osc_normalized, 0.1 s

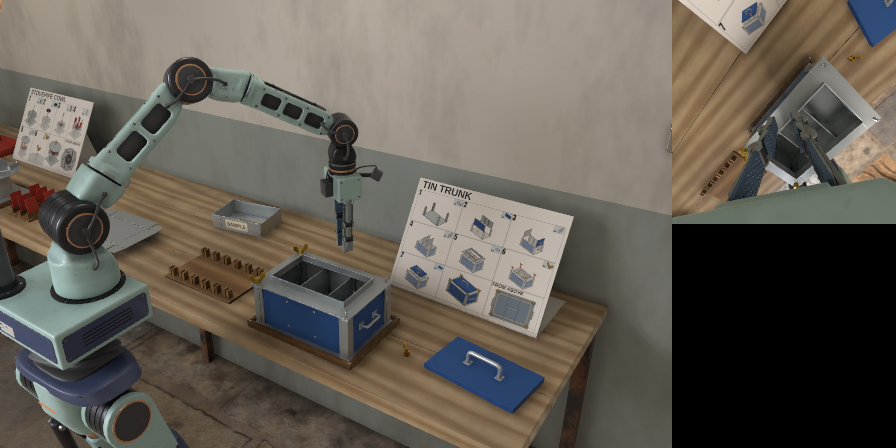R 545 -288 205, 0 -1 -100, -55 -83 1, 26. Base. Camera -610 -1113 972, 72 53 -45, 58 -81 -3

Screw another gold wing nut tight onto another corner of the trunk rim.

[0.000, 0.000, 0.000, 0.000, 0.000, 0.000, 0.62, 0.000, -0.100, 0.000]
